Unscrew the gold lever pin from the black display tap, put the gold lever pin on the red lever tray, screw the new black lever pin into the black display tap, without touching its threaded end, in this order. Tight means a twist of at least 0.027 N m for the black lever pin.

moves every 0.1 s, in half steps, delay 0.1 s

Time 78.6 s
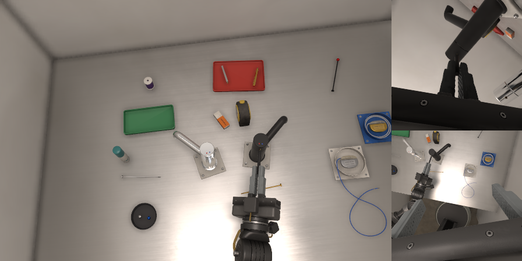C568 R587597285483593534589500545110e641530206 L524714309514500599406533513007e476709191

L499500506520498617500
L499500506520498617500
L498500506518498616500e479488528
L498500506518498616500
L498500506518498616500
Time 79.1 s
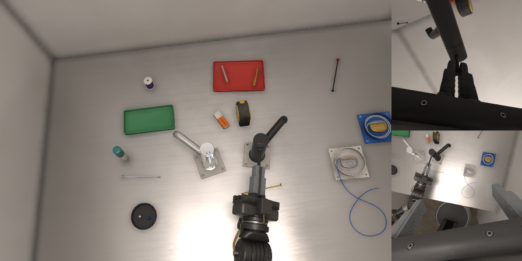C568 R587597285483593534589500545110e641530206 L524714309514500599422439511007e471707196

L499500506520498617500
L499500506520498617500
L498500506520498617500
L498500506518498616500e486488529
L498500506520498617500
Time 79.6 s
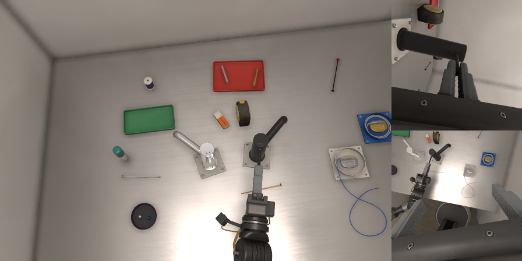C568 R587597285483593534589500545110e641530206 L524714309514500599508400499007e467704201

L499500506520500617500
L499500506519500614500
L499500506518498616500
L498500506520500617500
L498500506519500614500e491486527
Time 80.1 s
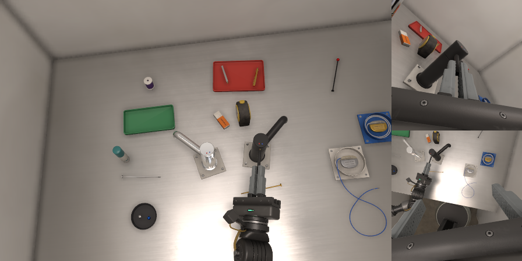C568 R587597285483593534589500545110e641530206 L524714309513500599587452488007e465702207

L498500506517500598500
L498500506514500580500
L499500506512500568500e495488526
L499500506510500554500e492482540
hold
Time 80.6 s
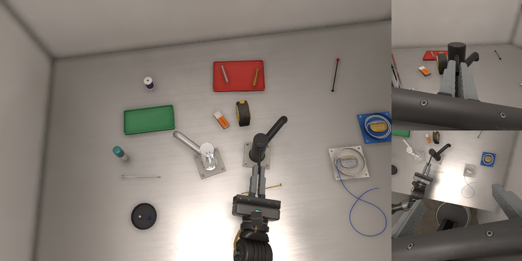C568 R587597285483593534589500545110e641530206 L524714309514500599596525487007e463699211

L498500506502500510500
hold
hold
L498500506500500500510
L498500506500500500509
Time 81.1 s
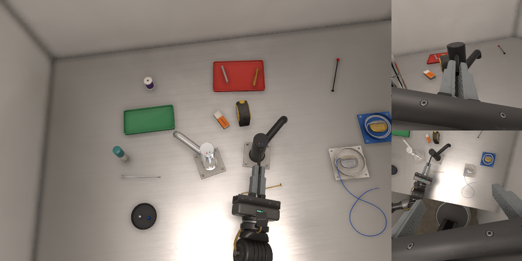C568 R587597285483593534589500545110e641530206 L524714309514500599594532487007e462697215

hold
hold
L501498498499500493500
L501498498493500456500
L501500498486500416500e504506491
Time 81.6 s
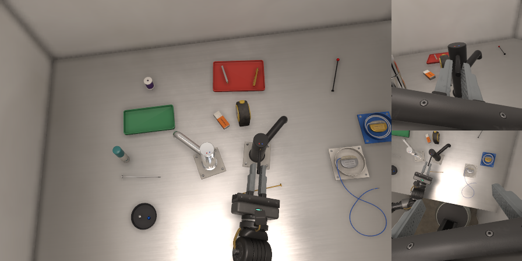C568 R587597285483593534589500545110e641530206 L523714310514500599595529487016e461697215

L503500499483500391500
L500500500481500386500
L500500500481500386500
L500500500481500386500e505508483
L501500498482500384500
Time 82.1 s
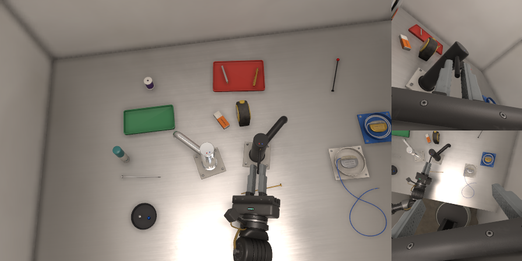C568 R587597285483593534589500545110e641530206 L523714310513500599580440489016e463699211

L500500500481500386500
L500500500482502384500
L500500500482502384500e505508483
L501500498481500386500
L500500500481500386500
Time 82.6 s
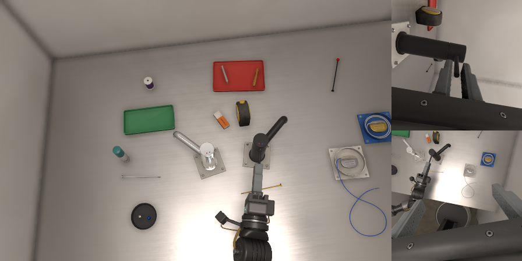C568 R587597285483593534589500545110e641530206 L523714310514500599493400501016e465702206

L500500500481500386500
L500500500482502384500e508508482
L501498498481502386500
L500500500481500386500
L500500500481500386500
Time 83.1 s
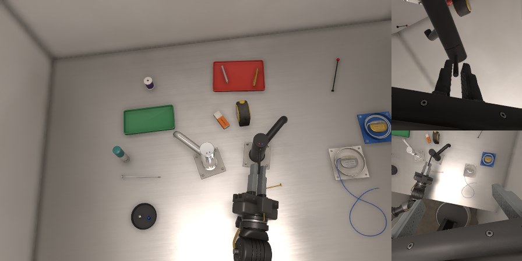C568 R587597285483593534589500545110e641530206 L524714310514500599414451512016e468704202

L501500498482500384500e515510480
L500498500481500386500
L500500500481502386500
L500500500483502386500
L501500498483500386500e518510479
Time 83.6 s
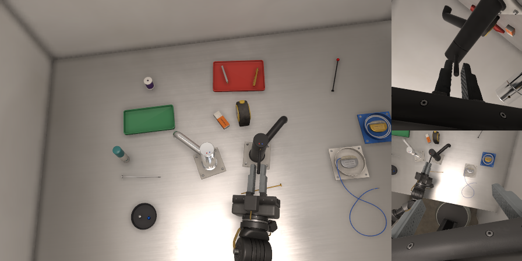C568 R587597285483593534589500545110e641530206 L523714310514500599412546512016e472707196

L501500498481500386500
L500500500482500384500
L500502500482502384500
L500500500481502386500e521508481
L500500500482500384500
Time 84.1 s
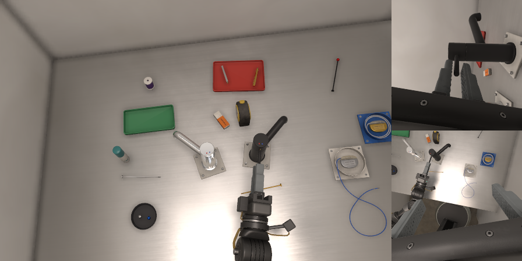C568 R587597285483593534589500545110e641530206 L524714310514500599490600502016e477710191

L500500500481500386500e523508482
L500500500481500386500
L500500500482502388500
L501500498485500407500
L500498500490500433500e515504491
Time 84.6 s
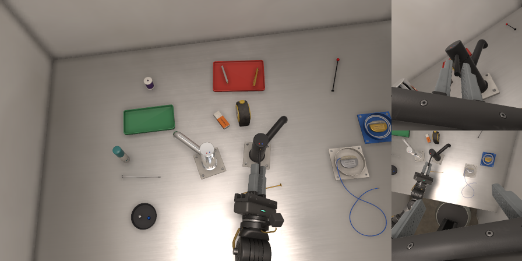C568 R587597285483593534589500545110e641530206 L523714310514500599576564489016e484712186

L500498500491500444500
L502498501492500447500e544510479
L500500500495500461500e563512470
L501500498497500481500
hold
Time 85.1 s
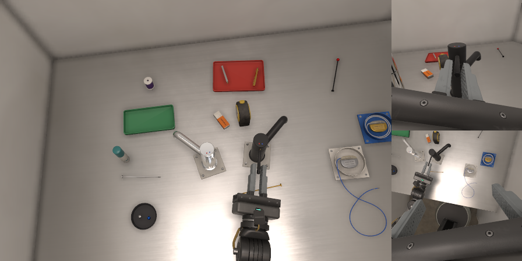C568 R587597285483593534589500545110e641530206 L523714310514500599596525487016e493714182

L500500500500500500484
hold
hold
hold
L498500499501500503500
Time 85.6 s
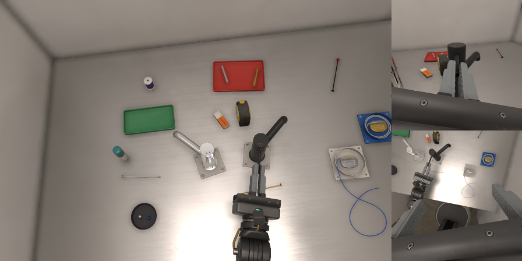C568 R587597285483593534589500545110e641530206 L524714310514500599596525487007e494714181

L498500499506500533500
L498500499512500575500
L498500499516500605500
L498500499519500614500
L498500499517498614500
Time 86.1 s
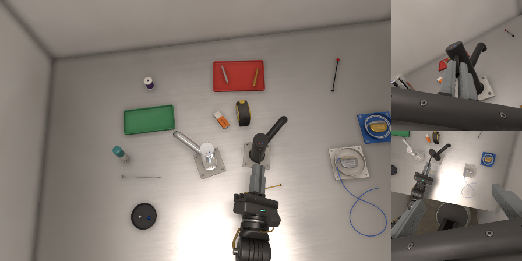C568 R587597285483593534589500545110e641530206 L524714310514500599571570490007e491713183

L498500499517498614500e466494518
L498500499519498614500
L498500499519500614500
L498500499519500614500
L498500499518500616500
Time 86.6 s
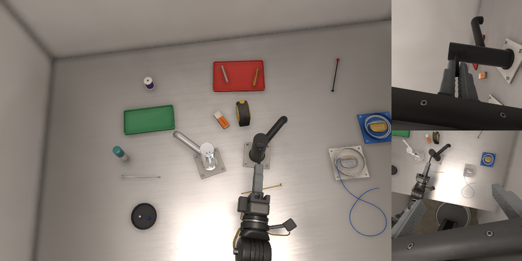C568 R587597285483593534589500545110e641530206 L524714310514500599482598503007e483712187

L498500499518500616500e471488522
L498500499519500614500
L498500499518500616500
L498500499518498616500
L498500499519498614500e476490525
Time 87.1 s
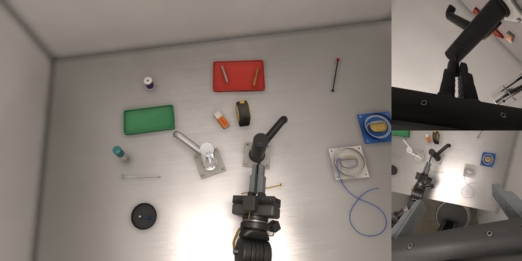C568 R587597285483593534589500545110e641530206 L524714310514500599409538513007e477709191

L498500499518500616500
L498500499519500614500
L498500499519498614500
L498500499518498616500
L498500499518498616500
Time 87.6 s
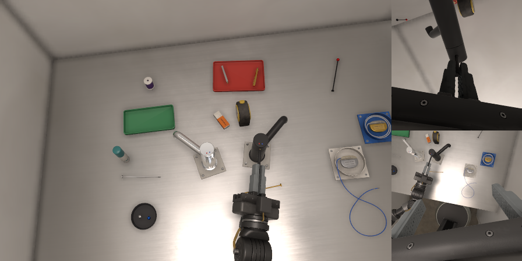C568 R587597285483593534589500545110e641530206 L524714310514500599418443511007e471707197

L498500499519498614500e483488525
L498500499519498614500
L498500499518500616500
L498500499518498616500
L498500499521498615500
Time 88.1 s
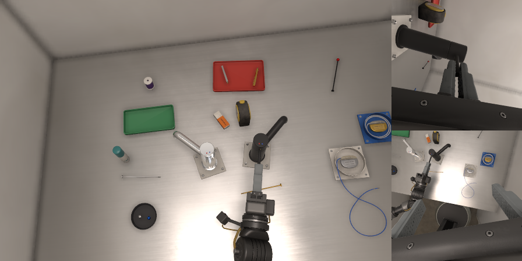C568 R587597285483593534589500545110e641530206 L524714310514500599502400500007e467704202

L498500499521500615500
L498500499519500614500
L498500499518498616500
L498500499519498614500e490488524
L498500499519500614500
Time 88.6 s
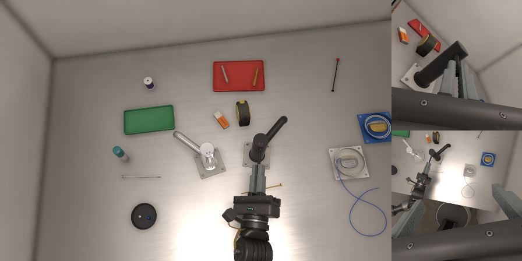C568 R587597285483593534589500545110e641530206 L524714310514500599584448489007e465702207

L498500499517500603500
L498500499515500587500
L498500499513500577500e494488524
L498498499510500559500e490482535
hold
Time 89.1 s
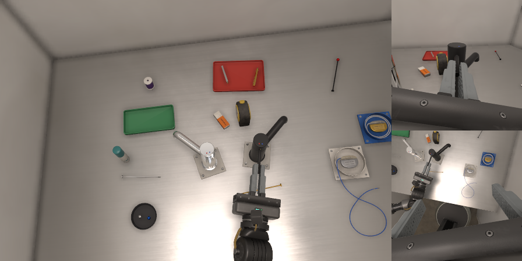C568 R587597285483593534589500545110e641530206 L524714310514500599596525487007e463699212

hold
L498500499500500500500
hold
L498500499500498500510
L498500499501498498509
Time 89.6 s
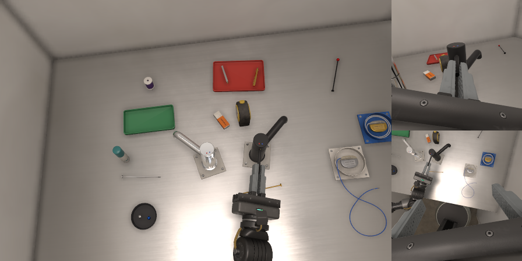C568 R587597285483593534589500545110e641530206 L524714310514500599593533487007e462697215

hold
hold
L500498500498500490500
L502498501493502456500
L502498501486502416500e501504492
